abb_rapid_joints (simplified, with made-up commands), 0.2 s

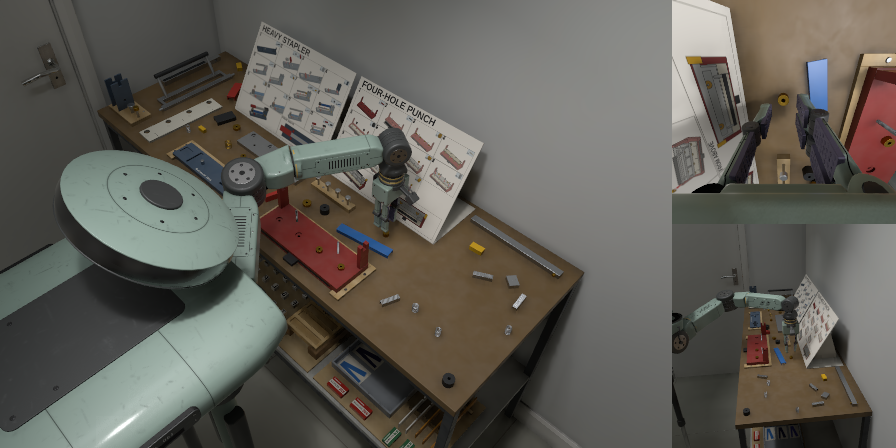R joints -54 103 89 86 77 92 58, 781 102 64, -1 0 -100, -100 1 1, 31. Torso joints 616. Base. Camera -78 -570 1201, 48 49 -73, 71 -70 0
MoveAbsJ [-54.2,102.7,89.4,86.1,77.3,91.9,58.3], v10, fine, tool0;
g_MoveTo 31.3;
Set_torso [615.8];
Set_base [0.0,0.0,0.0];

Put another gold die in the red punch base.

MoveAbsJ [-54.6,101.4,90.5,87.6,78.8,89.9,57.2], v100, fine, tool0;
Set_base [0.1,0.1,0.0];
